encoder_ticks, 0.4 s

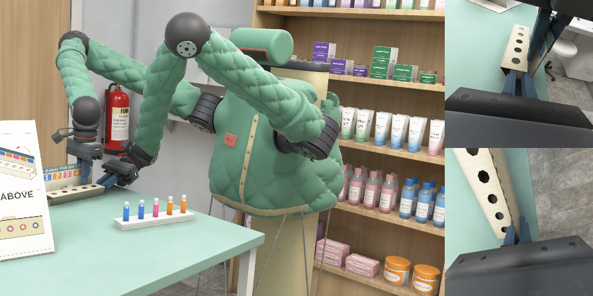R joints 122 42 -123 121 -76 71 62, 649 -161 41, 1 -3 -100, 13 -99 3, 5. L joints 123 -8 -127 125 53 -90 -31, 608 -143 15, 90 13 -42, 14 -99 0, 13. Torso joints 463. Camera 1449 1197 467, -70 -69 -19, -71 70 8
3436,2522,643,3421,1186,2856,2755,5,3452,1958,606,3472,2646,1021,1690,13,463

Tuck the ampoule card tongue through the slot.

3444,2528,651,3419,1198,2866,2746,45,3443,1963,604,3469,2650,1038,1683,13,461
